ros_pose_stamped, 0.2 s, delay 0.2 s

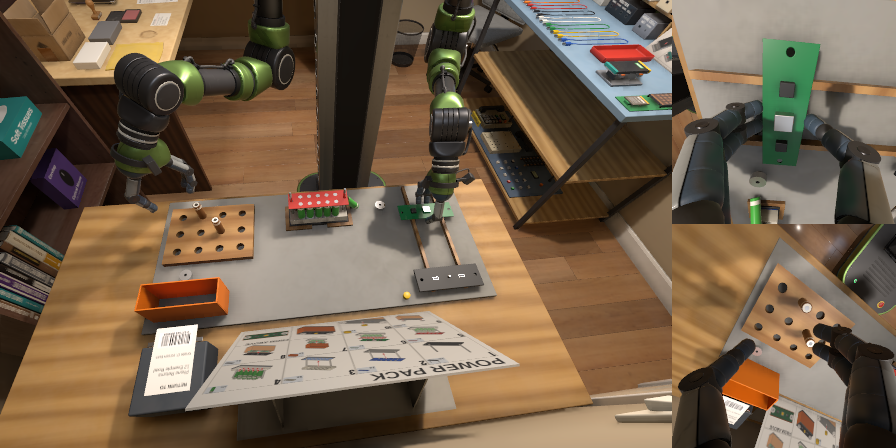R 455 -487 164, 0 0 -100, -63 77 0, 64, tips 0 -41 146, 12 40 147, -12 39 147. L 455 124 31, -2 -1 -100, 100 -1 -2, 45, tips 0 31 146, 12 -31 147, -12 -31 147. Base. Camera 900 -199 688, -54 9 -84, 12 99 3
right_pose: {position: {x: 0.4550, y: -0.4874, z: 0.1635}, orientation: {x: -0.337, y: 0.942, z: 0.001, w: 0.002}}
right_gripper: {position: 0.0635}
right_thumb: {thumb_x: 0.0000, thumb_y: -0.0411, thumb_z: 0.1457}
right_index: {index_x: 0.0115, index_y: 0.0397, index_z: 0.1466}
right_middle: {middle_x: -0.0115, middle_y: 0.0394, middle_z: 0.1468}
left_pose: {position: {x: 0.4554, y: 0.1240, z: 0.0309}, orientation: {x: -0.711, y: -0.703, z: 0.011, w: 0.002}}
left_gripper: {position: 0.0445}
left_thumb: {thumb_x: 0.0000, thumb_y: 0.0310, thumb_z: 0.1456}
left_index: {index_x: 0.0115, index_y: -0.0307, index_z: 0.1468}
left_middle: {middle_x: -0.0115, middle_y: -0.0306, middle_z: 0.1467}
base: {forward: 0.0000, left: 0.0000, turn_left: 0.000}

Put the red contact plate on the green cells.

right_gripper: {position: 0.0639}
right_thumb: {thumb_x: 0.0000, thumb_y: -0.0413, thumb_z: 0.1458}
right_index: {index_x: 0.0115, index_y: 0.0398, index_z: 0.1468}
right_middle: {middle_x: -0.0115, middle_y: 0.0397, middle_z: 0.1468}
left_pose: {position: {x: 0.4557, y: 0.1243, z: 0.0303}, orientation: {x: -0.711, y: -0.704, z: 0.011, w: 0.002}}
left_gripper: {position: 0.0533}
left_thumb: {thumb_x: 0.0000, thumb_y: 0.0354, thumb_z: 0.1456}
left_index: {index_x: 0.0115, index_y: -0.0351, index_z: 0.1468}
left_middle: {middle_x: -0.0115, middle_y: -0.0350, middle_z: 0.1468}
base: {forward: 0.0002, left: -0.0002, turn_left: 0.000}
